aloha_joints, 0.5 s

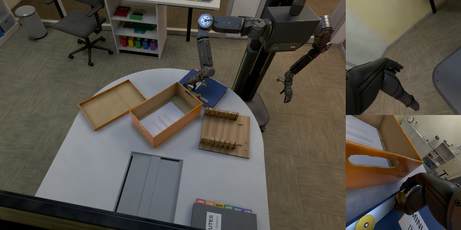R joints 79 108 -115 112 44 -75 129, 219 -610 815, 0 0 -100, -29 -96 0, 32, tips 12 17 104, 20 62 105, 5 61 105, -8 34 52, -18 33 46. L joints -26 42 -60 83 -69 -41 124, 106 244 502, 0 0 -100, -100 0 0, 81, tips 13 10 103, 18 -89 104, 3 -90 105, -11 -90 102, -24 -88 86. Torso joints 700. Base. Camera 1180 -835 1914, -57 7 -82, 10 100 1
[-0.458, 0.733, -1.043, 1.441, -1.205, -0.724, 2.166, 1.00, 0.013, 0.010, 0.103, 0.018, -0.089, 0.104, 0.003, -0.090, 0.105, -0.011, -0.090, 0.102, -0.024, -0.088, 0.086, 1.376, 1.892, -2.013, 1.953, 0.763, -1.311, 2.244, 0.40, 0.012, 0.017, 0.104, 0.020, 0.062, 0.105, 0.005, 0.061, 0.105, -0.008, 0.034, 0.052, -0.018, 0.033, 0.046, 0.700, 0.000, 0.000, 0.000]

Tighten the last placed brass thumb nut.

[-0.458, 0.732, -1.043, 1.440, -1.206, -0.724, 2.167, 1.00, 0.013, 0.010, 0.103, 0.018, -0.089, 0.104, 0.003, -0.090, 0.105, -0.011, -0.090, 0.102, -0.024, -0.088, 0.086, 1.257, 1.952, -1.964, 2.003, 0.640, -1.125, 2.098, 0.41, 0.012, 0.016, 0.104, 0.020, 0.061, 0.106, 0.005, 0.061, 0.105, -0.008, 0.033, 0.055, -0.017, 0.033, 0.050, 0.700, 0.000, 0.000, 0.000]
